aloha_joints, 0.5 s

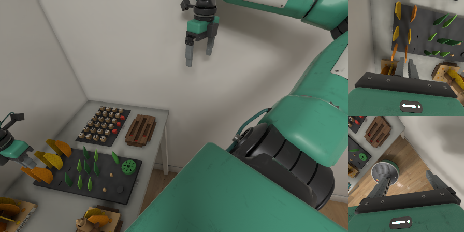R joints 15 111 -1 110 114 -96 18, 410 -527 402, 0 0 -100, 0 -100 0, 110. L joints 93 23 -103 82 95 -78 0, 655 84 151, -1 0 -100, -85 -53 1, 13. Torso joints 688. Base. Camera 110 -62 655, 47 -52 -71, -74 -67 0
[1.619, 0.394, -1.802, 1.430, 1.653, -1.364, 0.007, 0.12, 0.267, 1.937, -0.024, 1.923, 1.993, -1.678, 0.321, 1.00, 0.688, 0.000, 0.000, 0.000]

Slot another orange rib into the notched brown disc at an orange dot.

[1.593, 0.388, -1.809, 1.424, 1.629, -1.343, 0.011, 0.12, 0.265, 1.938, -0.023, 1.922, 1.994, -1.678, 0.321, 1.00, 0.688, 0.000, 0.000, 0.000]
